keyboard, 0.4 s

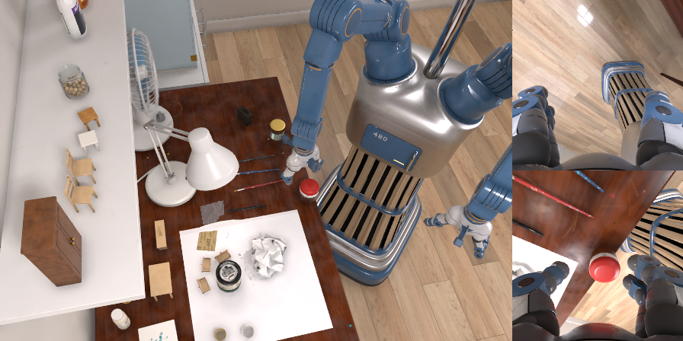R 173 1182 765, 3 100 -4, 80 0 61, 70, tips 0 -47 116, 16 46 118, -15 46 117. L 559 1081 509, 0 100 0, -83 0 55, 115, tips 0 72 116, 15 -71 117, -15 -71 117. Camera 1292, 2 84 54, 100 -3 0

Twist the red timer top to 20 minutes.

R> d27 s16 i2 q12 j2
